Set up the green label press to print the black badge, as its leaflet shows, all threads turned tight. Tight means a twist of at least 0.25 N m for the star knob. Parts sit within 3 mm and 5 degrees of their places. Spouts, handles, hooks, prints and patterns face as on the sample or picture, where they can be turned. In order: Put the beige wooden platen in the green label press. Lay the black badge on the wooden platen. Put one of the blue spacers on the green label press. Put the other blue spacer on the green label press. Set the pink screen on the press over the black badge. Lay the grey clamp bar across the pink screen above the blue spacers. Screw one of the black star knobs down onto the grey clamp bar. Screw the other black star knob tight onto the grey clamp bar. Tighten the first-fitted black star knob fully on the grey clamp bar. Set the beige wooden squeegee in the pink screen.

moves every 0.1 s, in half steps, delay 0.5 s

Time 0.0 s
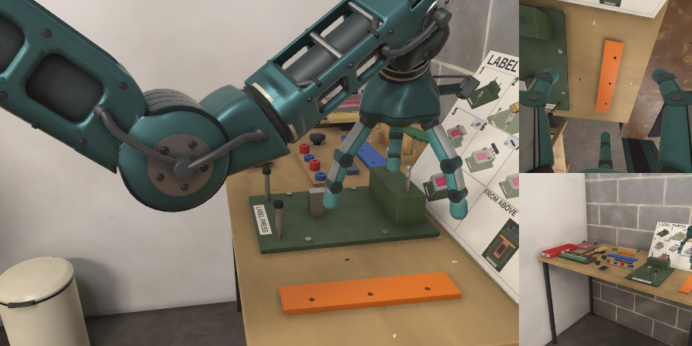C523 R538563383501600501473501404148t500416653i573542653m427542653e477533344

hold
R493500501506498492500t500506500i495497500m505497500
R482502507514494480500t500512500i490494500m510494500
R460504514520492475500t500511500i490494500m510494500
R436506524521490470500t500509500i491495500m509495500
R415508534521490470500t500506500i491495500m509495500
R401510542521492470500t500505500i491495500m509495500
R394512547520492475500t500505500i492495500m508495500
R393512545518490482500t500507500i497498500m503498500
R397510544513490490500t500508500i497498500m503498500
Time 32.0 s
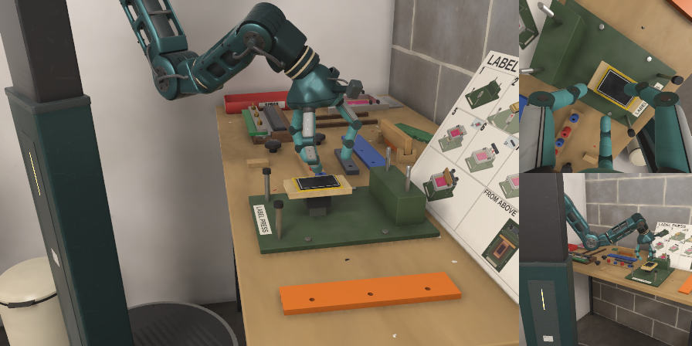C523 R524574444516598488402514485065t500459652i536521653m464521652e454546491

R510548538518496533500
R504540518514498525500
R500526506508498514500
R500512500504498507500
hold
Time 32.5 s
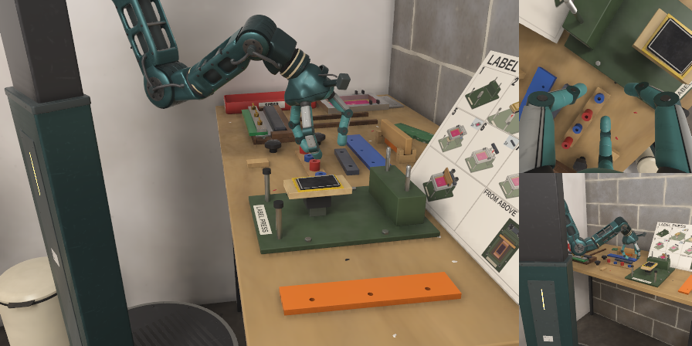C523 R527580470520598490404517480066t500459652i536521653m464521652e448553506

hold
hold
R500508500t500502500i497498500m502499500
R499518499t500508500i492496500m507496500
R499532499t500512500i489494500m510494500
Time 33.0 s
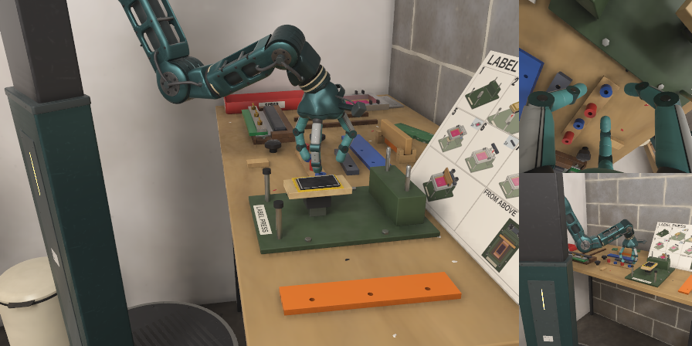C523 R527588476501600500402501479066t500459652i536521653m464521652e455550503

R500538500t500512500i489494500m510494500
R500532500t500502500i496498499m504498499
R500520500t500509497i487493495m512493495
R500510500t500503500i498499500m503498500
R500504500t500506498i493496497m507496498
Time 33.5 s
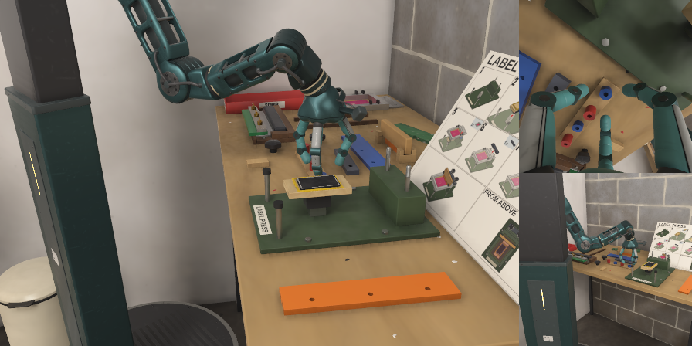C523 R527591475500600500402500479056t500464652i531518653m468519652e455550503

Rt500498501i504502502m497502502
Rt500503499i497498499m503498499
Rt500508497i490494496m510494496
Rt500515494i482490491m517490491
Rt500516493i480488488m520489489
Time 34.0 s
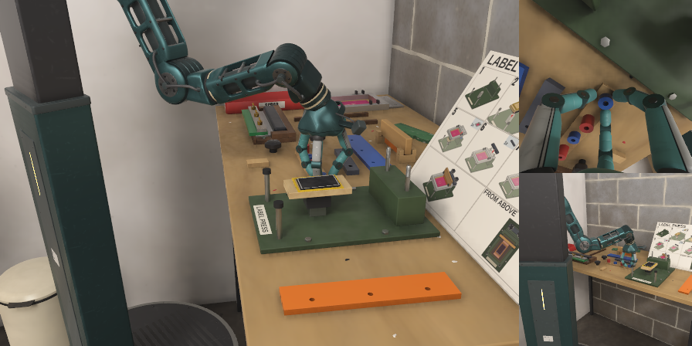C523 R527597475500600500402500479030t500476651i519511651m480512651e454551504

Rt500515493i481489488m519489488
Ri481489489m519489489
hold
hold
R500490500
R500476500499500499500
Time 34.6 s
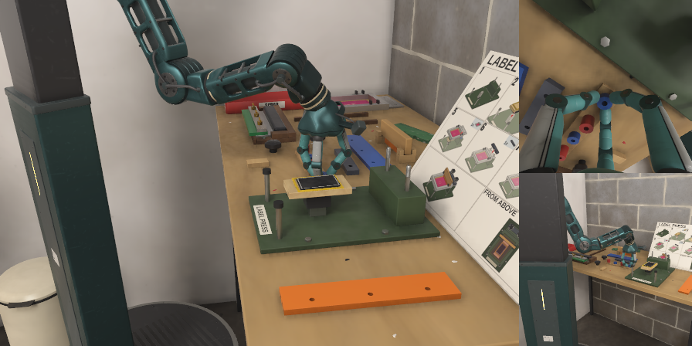C523 R527597475500600500402500479018t500482649i513508649m485509649e454551504

R501454496494500492500t500509496i488493493m513492493
R503438492492500486500t500508497i489494494m513493494
R510422473489500477500
R516414456486498475500
R521416445487498479500
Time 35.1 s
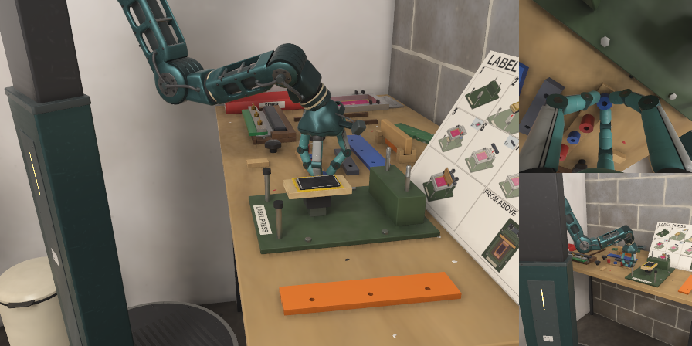C523 R527596475500600500402500478017t500482649i513508649m485509649e454551504

R524426442489500486500
R523440449492500489500
R517454460494498492500
R510468473497498497500
R507478484
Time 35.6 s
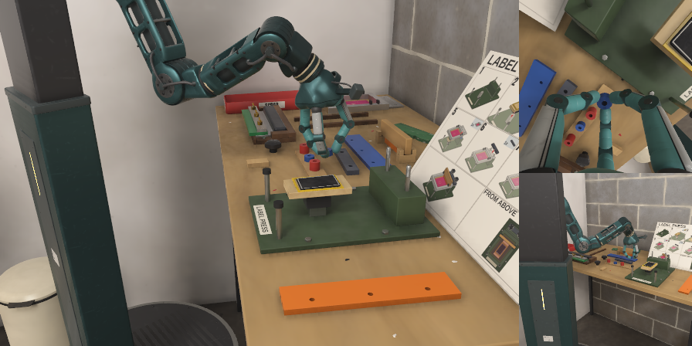C523 R530580470515599492403513477018t500481650i513508649m485509650e453551503

R504490493500500503500
hold
hold
hold
B501500499
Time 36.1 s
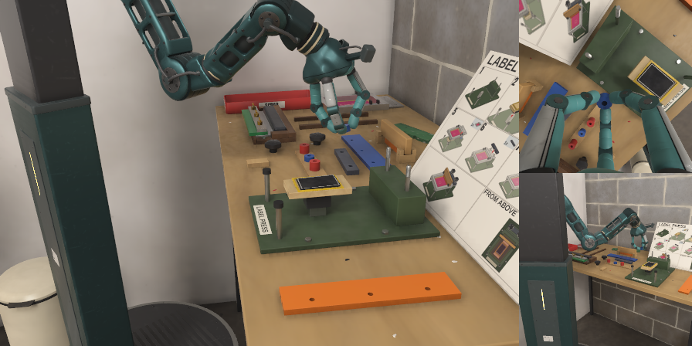C523 R535565458525596486405521475018t500481650i513508649m485509650e458547496

B508500493
R500500500 B522500482
B537499468
R507504504 B549498456
B557497449
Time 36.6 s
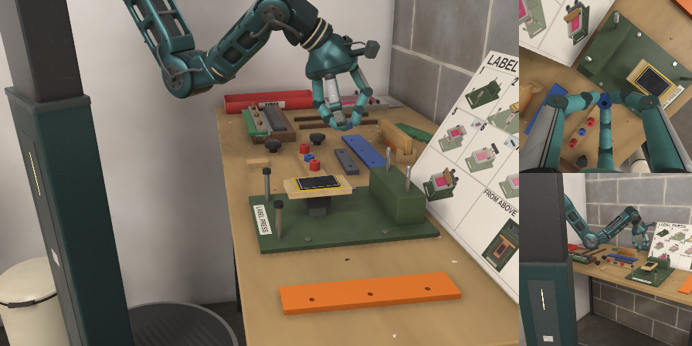C523 R536564457523596486405519475018t500481650i513508649m485509650e460545495

B560497449
R500500497 B558497452
B551498458
B540499467
Ri488495494m513492492 B524499480
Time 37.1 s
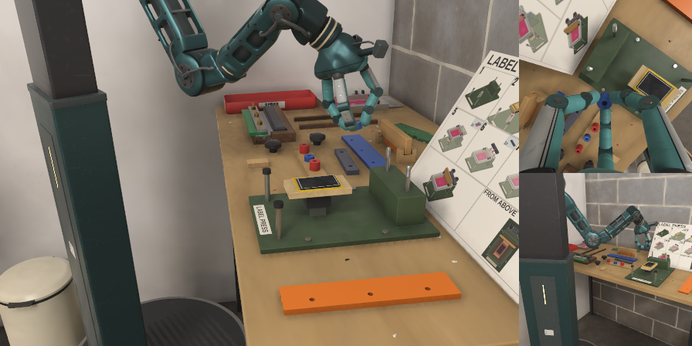C523 R543564454522596484403520485018t500481650i513508649m485509650e473546500

Ri488495494m513492492
R493496499i488495494m513492492
Ri488495494
R497498500t500510496i487494493m513492492
Ri487494492m513491492
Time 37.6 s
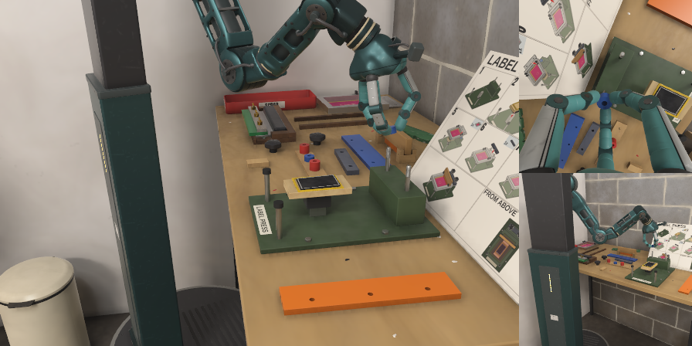C523 R555564449519596481402519499018t500481650i513508649m485509650e490545504

Rt500510495i486494492m514491492
Rt500511495i486493492m514491491
Ri485493492m515491491
Rt500511494i485493491m515490490
Rt500512494i484493491m516490490
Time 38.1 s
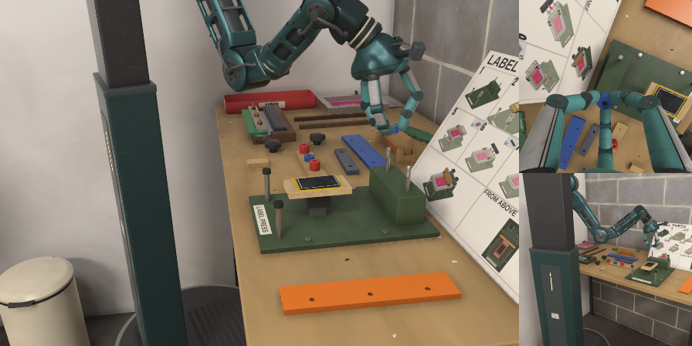C523 R554563448519596481402520500018t500481650i514508650m485509650e491545504

Ri484493491m516490490
R503500494i483492491m517490490
R503500486499498499500t500513494i483492490m517489489
R501498467500498500500i482492490m518489489
R503498449501498504500t500513493i482492489m518489488
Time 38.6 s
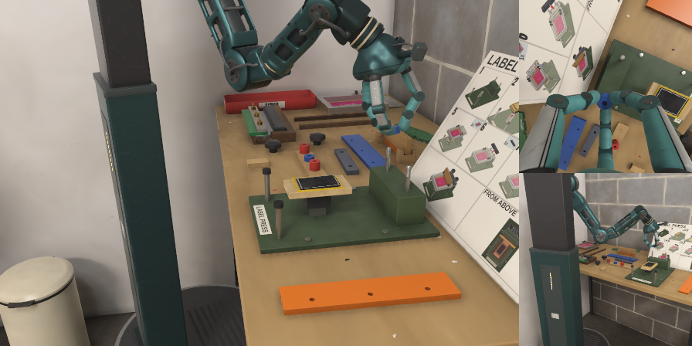C523 R555564448519596481402520500017t500482650i513508649m485509650e491545504

R507498434506498508500t500514493i482491489m519488488
R511504426511498511500i481491488
R510514434517498517500t500514492i481491488m520488487
R508526452524496521500i481491488
R504528473523498520500i481491488m520488487
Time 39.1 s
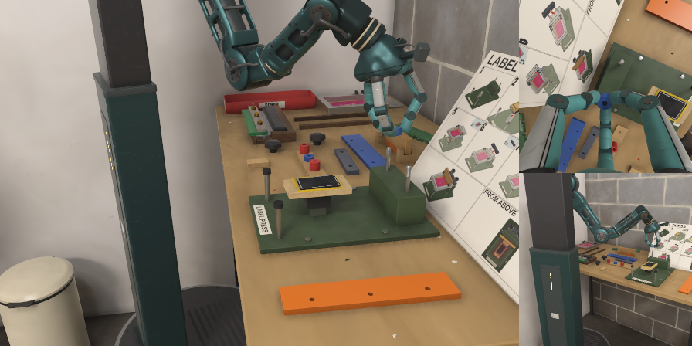C523 R556564445519596481402520499017t500482650i513508650m485509649e492544502

R501522490514498514500i481491488m520488487
R499514501507500507500i481491488
Ri481491488m520488487
Ri481491488
Ri481491488m520488487
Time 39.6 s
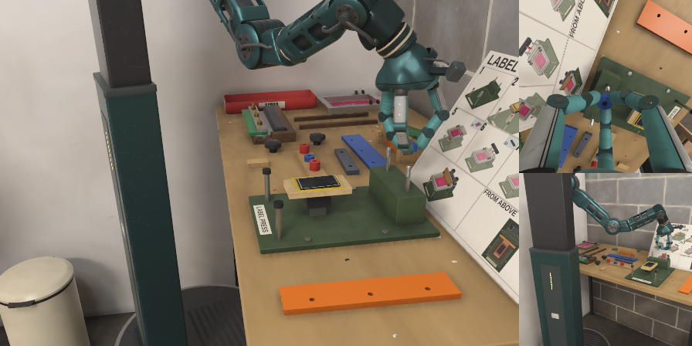C523 R558567429505600496400505498017t500482650i513508649m485509649e502525483

Ri481491488
R500504500i481492488
R500506500i481492488m520488487
R500510500i481492488m520488487
R500510500i481492488m520488487
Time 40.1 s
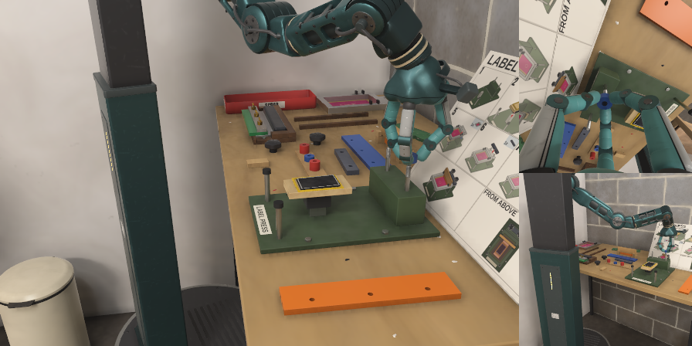C523 R558570428500600500400500499017t500482650i513508649m485509649e503523482

R500510500t499514493i481492488m520488487
R500510500i481492488m520488487
R500512500i481492488m520488487
R500512500i481492489m520488487
R500510500i481492489m520488487
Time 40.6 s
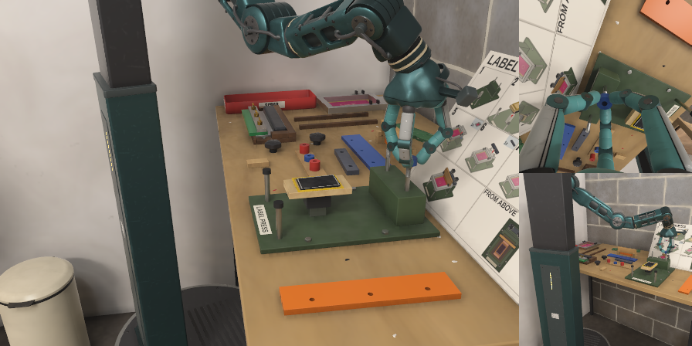C523 R558571428500600500400500499017t500482650i513508649m485509649e503523482

R500510500i481492489m520488487
R499510501i481492488m520488487
R500510500i480492488m520488487
R500510500i480492488m520488487
R500510500t499514493i480492489m520488487
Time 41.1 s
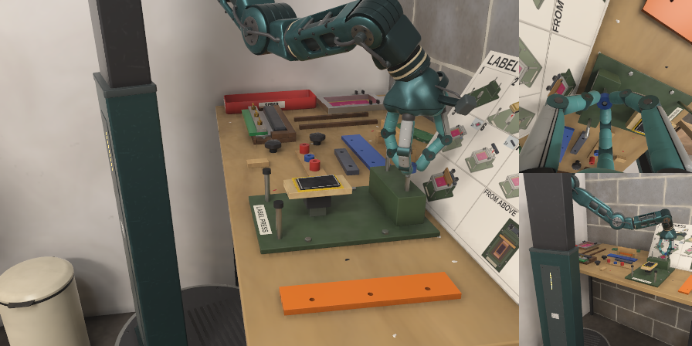C523 R558574428500600500400500499017t500482650i513508649m485509649e503523482

R499512501t499514493i480492488
R499516501t499514493i480493488
R500520500t499514493i480493488m520488487
R500522500t499514493i480493489
R501512499t499514493i480493489
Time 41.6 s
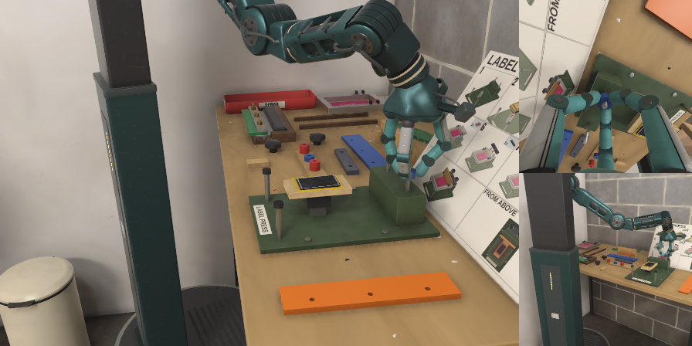C523 R558577428501600500400501499017t500482650i513508649m485509649e502523482

R500510500t499514493i480493489m520488487
R500510500t499514493i480493488m520488487
R501510501t499514493i480493488m520488487
R501510501t499514493i480493488
R500512500t499514493i480493488
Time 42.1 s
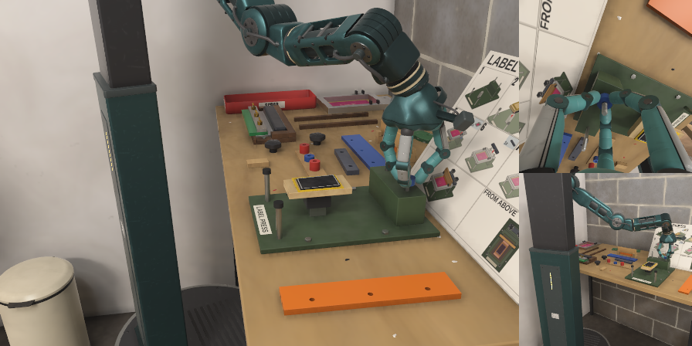C523 R558580428500600501400500499017t500482650i513507649m485509649e502524482

R500508500t499514493i480493488m520488487
Rt499514493i480493488
Rt499514493i480493488
Rt499514493i480493488
Rt499512494i482493490m519489488
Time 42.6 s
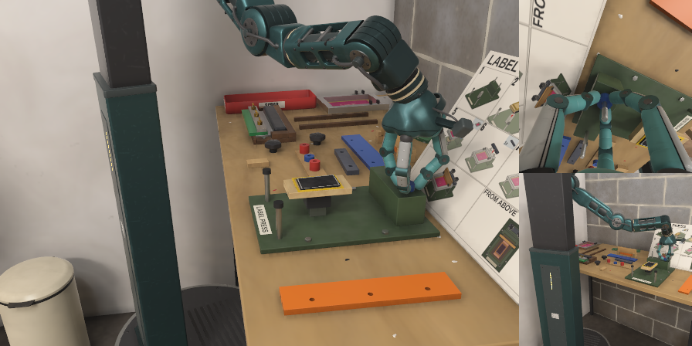C523 R558583428500600500400500499017t500482650i513508649m485509649e502524482

R500502500t500506498i491497496m509495496
R500500500t500499500i500500501m500500501
Ri501500500m499500500
R500500500t500499499i501501499m499501499
R500494500t500498499i502501499m499501499
R500484500t500497500i503502500m497502500
R500464500t500488502i512507502m489506502
R499446501t500482502i517510502m484509502
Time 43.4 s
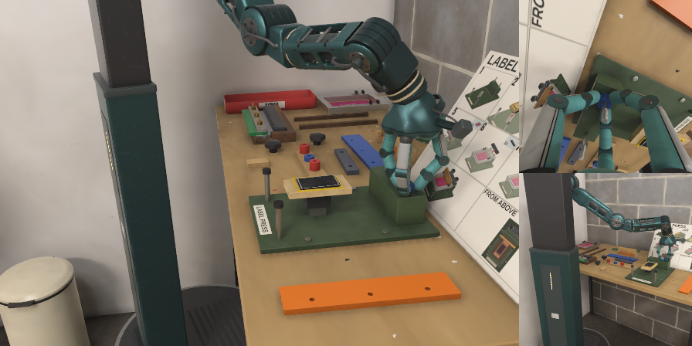C523 R558583428501600500400501499019t500481650i514508650m484509650e502524482

R494438503493498496500t500485502i515509502m486508502
R484442504484498487500
R460460511477496483500t500497501i505503501
R432474520472494480500
R411490527473494484500
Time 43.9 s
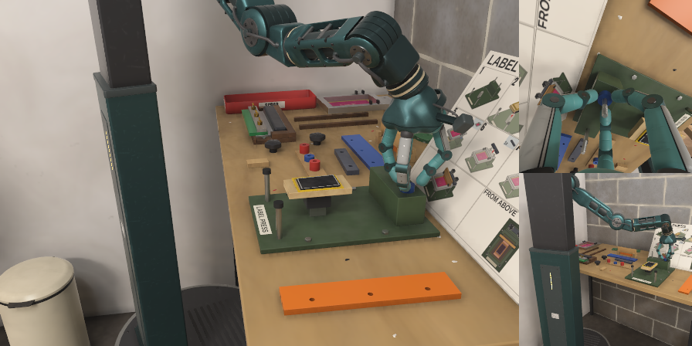C523 R558578428501600500400501499036t500472651i522513651m477513651e502524482

R398502528477496492500
R400516524494496503500
R407526520514494514500
R425534513527494521500
R448540507531494523500
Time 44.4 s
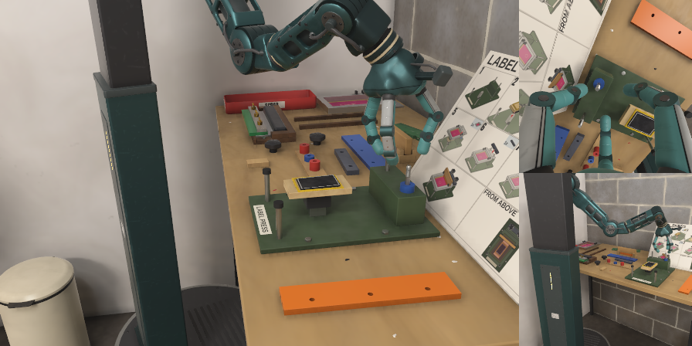C523 R548567430514597483401513494063t500460653i535520652m466520652e490540493

R472536503527496518500
R489526503520498511500
R497514503
hold
hold
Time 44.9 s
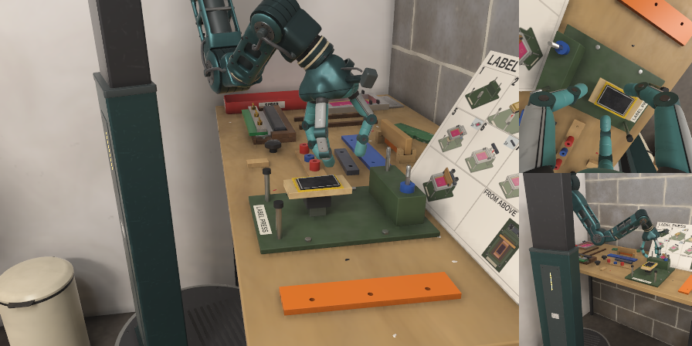C523 R527571435509599485401508490063t500460653i535520653m466520652e481545496

R500508500500498500500
R500516500
R500516500
R497512500
R496506501
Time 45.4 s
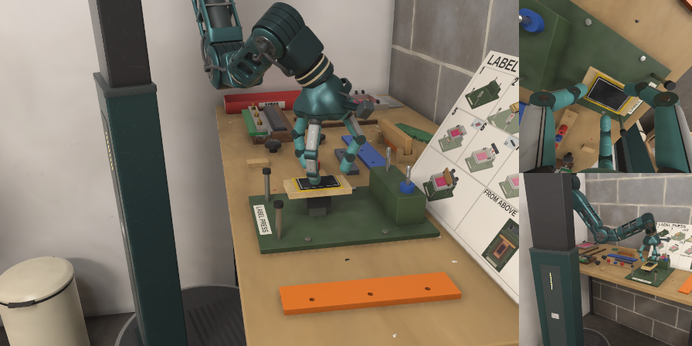C523 R522577436500600500401500489063t500460653i535520653m466520652e482542492

R493502501
R493500501
R493500501
R494500503
hold
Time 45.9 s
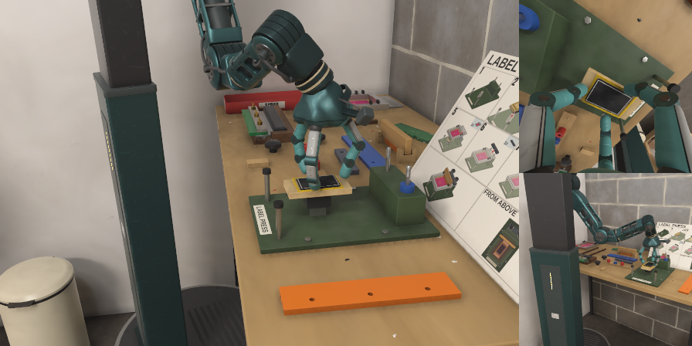C523 R522580436500600500401500488063t500460653i535520653m466520652e482542492

R499498501
R500494500
R500488500
R501484501
R500488503
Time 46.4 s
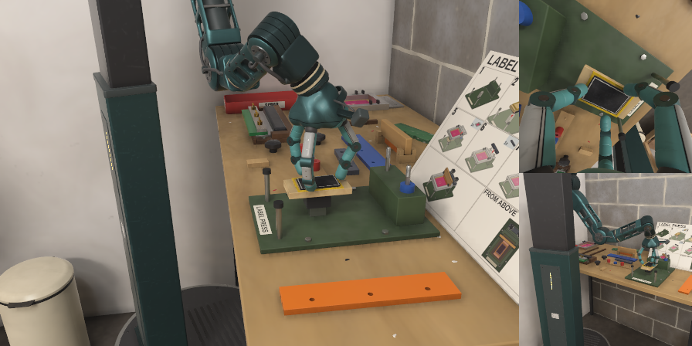C523 R521580436500600500401500488063t500460653i535520653m466520652e481543493

hold
hold
hold
R506504497
R510510496
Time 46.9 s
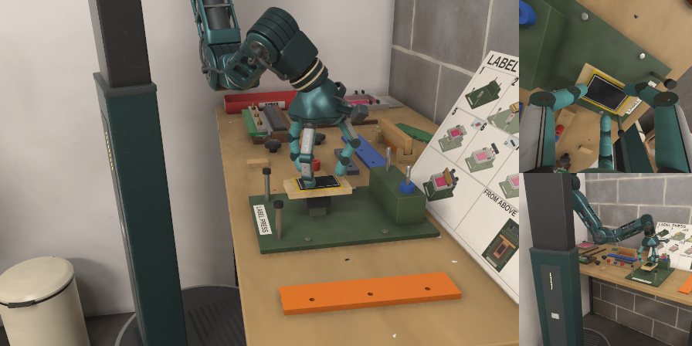C523 R520578437500600500401500488063t500460653i535520653m466520652e481542493

R507514496
R503512497
R499508499
R494504500
R493502501
R493500501
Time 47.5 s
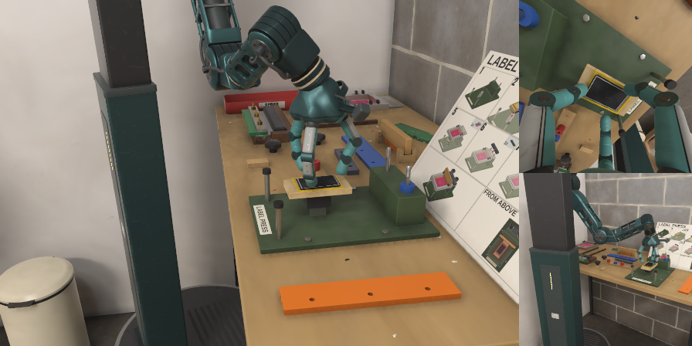C523 R522579436500600500401500488063t500460653i535520653m466520652e481542492

R493500501
R494500500
R494500500
hold
R499498501
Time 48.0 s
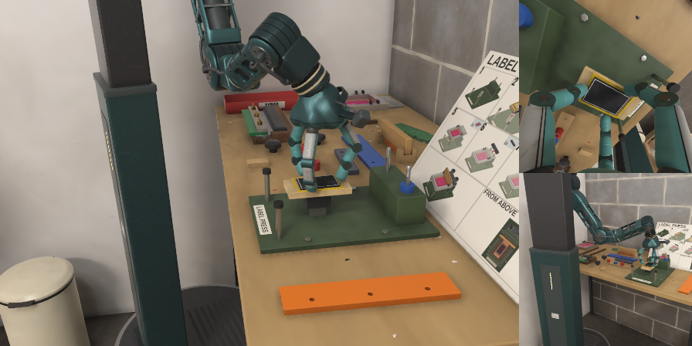C523 R521580436500600500401500488063t500460653i535520653m466520652e481542493

R501494501
R506486503
R508480503
R508486503
hold
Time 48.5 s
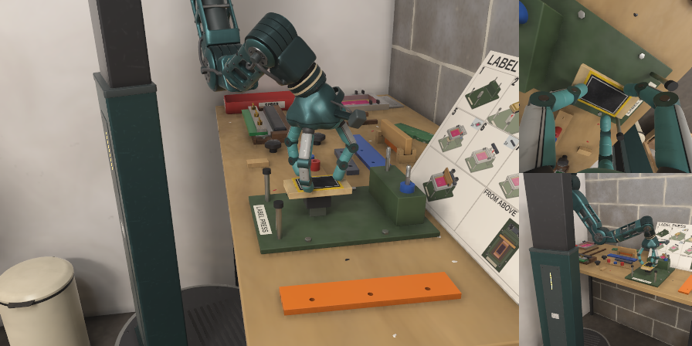C523 R520580436500600500401500488063t500460653i535520653m466520652e480543493

hold
hold
R500490506486500494500t500506500i495497500m504497500
R499482516472500486500t500512500i490494500m509495500
R500482542466500480500t500512500i490494500m510494500
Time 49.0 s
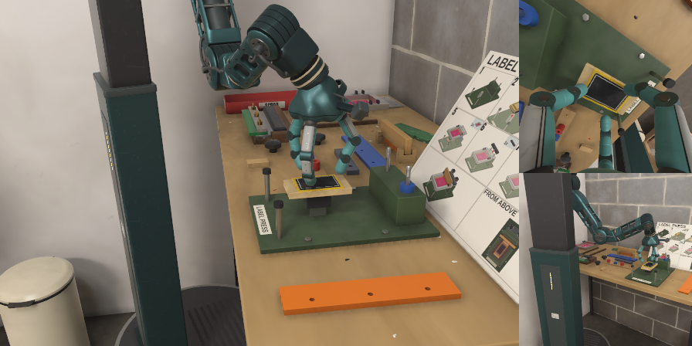C523 R521577437500600500401500488063t500460653i535520653m466520652e481542492

R501482566467500479500t500502499i497498499m502499499
R504490589470500479500t500509497i488493496m511493496
R504496603475500477500t500503500i497498500m503498500
R504504609483498480500t500505499i494497498m506497499
R507506609493498484500t500511496i486492494m513492495
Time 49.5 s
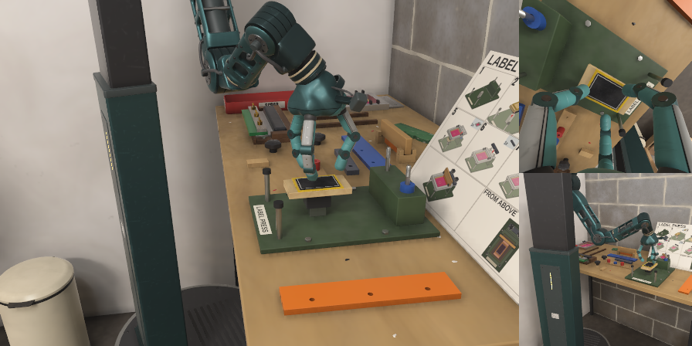C523 R521576437505599491401504488053t500466653i531518653m469518652e479546497

R507510606503498492500t500501500i499500500m500500501
R507514606513498499500t500505499i494496498m506497498
R507518603521498504500t500493503i509505504m492505504
R508522602525498508500t500494502i507504503
R508528596527500516500
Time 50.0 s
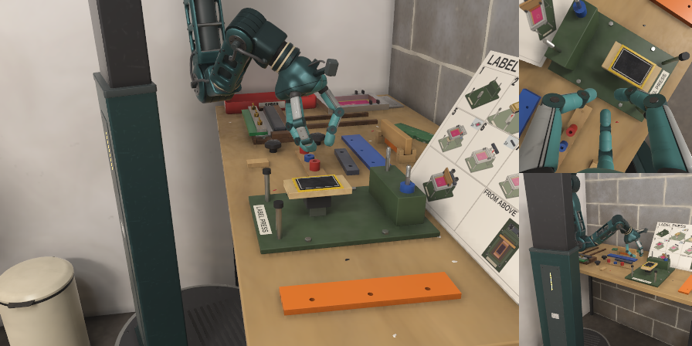C523 R522573462525591467403521484030t500476651i520511650m480512651e466558533

R508536588527500521500
R507540564527500527500
R507542541524500530500
R504534518517500523500
R503524506510500516500
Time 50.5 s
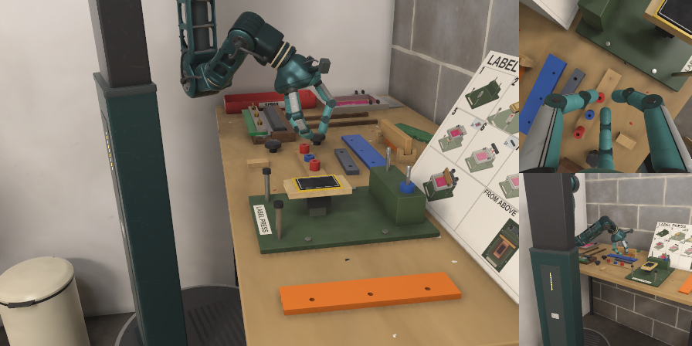C523 R523577487525594478403522486029t500477652i519511651m480511652e459558545

R500512500
R500504500
hold
hold
R500508500
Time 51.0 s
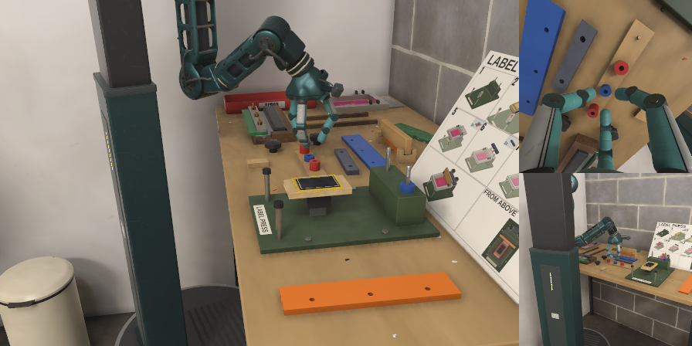C523 R524587503503600498401502489034t500474652i522513652m478513652e460558541

R500516500501500499500
R500528500
R499534499
R500530500
R500520500
